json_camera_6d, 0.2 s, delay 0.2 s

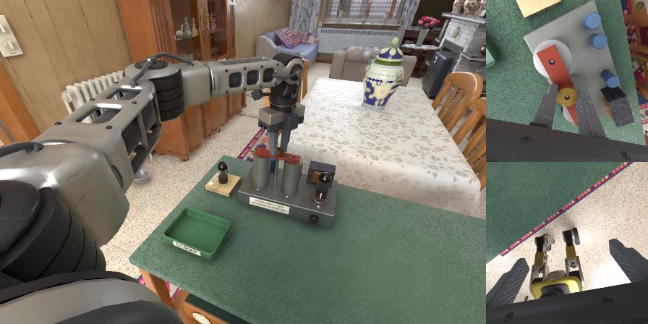R 348 20 48, 0 82 57, 70 41 -58, 110. L 97 -36 632, 0 82 57, 85 -30 43, 26. Base. Head 45 35. Camera 1301, 0 -82 -57
{"right": {"position": [0.348, 0.020, 0.048], "rotation": [0.712, -0.403, 0.575, 0.702, 0.409, -0.583], "gripper": 0.110}, "left": {"position": [0.097, -0.036, 0.632], "rotation": [-0.525, -0.487, 0.699, 0.851, -0.303, 0.428], "gripper": 0.026}, "base": [0.000, 0.000, 0.000], "head": [0.793, 0.612]}

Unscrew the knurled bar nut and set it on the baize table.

{"right": {"position": [0.348, 0.020, 0.048], "rotation": [0.712, -0.403, 0.574, 0.702, 0.409, -0.583], "gripper": 0.110}, "left": {"position": [0.097, -0.037, 0.631], "rotation": [-0.995, -0.055, 0.083, 0.100, -0.573, 0.813], "gripper": 0.016}, "base": [0.000, 0.000, 0.000], "head": [0.792, 0.611]}
